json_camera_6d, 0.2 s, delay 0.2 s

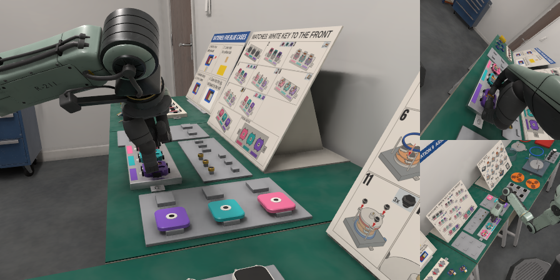R -107 48 634, 17 90 40, -22 -36 91, 8, tips 22 37 129, 24 73 131, 8 54 76, -13 51 67. Camera 1050, -3 -96 -28
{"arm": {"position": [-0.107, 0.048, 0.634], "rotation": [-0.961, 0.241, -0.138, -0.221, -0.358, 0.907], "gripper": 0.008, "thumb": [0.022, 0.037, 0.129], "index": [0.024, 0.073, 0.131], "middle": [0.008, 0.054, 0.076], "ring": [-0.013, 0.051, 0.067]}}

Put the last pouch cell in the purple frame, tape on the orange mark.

{"arm": {"position": [-0.109, 0.053, 0.633], "rotation": [-0.961, 0.241, -0.138, -0.220, -0.358, 0.907], "gripper": 0.000, "thumb": [0.023, 0.044, 0.126], "index": [0.025, 0.067, 0.128], "middle": [0.008, 0.054, 0.075], "ring": [-0.013, 0.052, 0.067]}}
